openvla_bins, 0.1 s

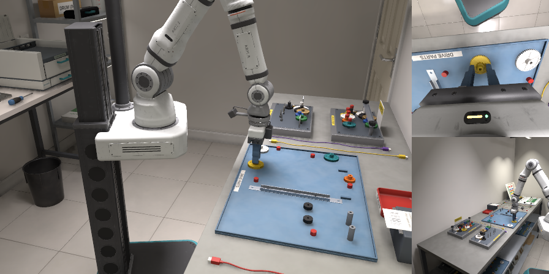R 167 67 1230, 0 91 42, 28 -40 87, 27. Base. Camera 615, 0 -91 -42

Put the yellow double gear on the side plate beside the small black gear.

128 128 128 128 128 128 0 128 128 128
